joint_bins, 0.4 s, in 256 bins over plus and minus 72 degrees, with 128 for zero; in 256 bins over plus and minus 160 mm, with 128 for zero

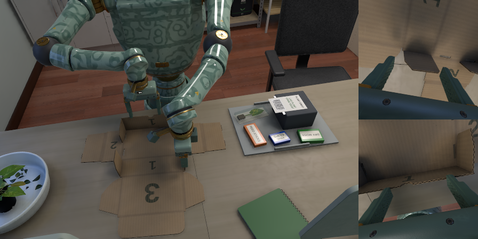R joints 91 23 -96 109 104 -100 114, 440 -50 833, 9 1 -100, 10 -100 0, 94. L joints 87 1 -75 32 113 -112 -20, 624 94 825, -15 -2 -99, -99 -6 15, 80. Torso joints 256. Base. Camera 1153 146 1510, -70 -7 -71, -1 100 -8

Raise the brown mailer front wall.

128 128 128 128 128 128 128 219 122 133 128 139 124 131 132 185 128 128 128 128
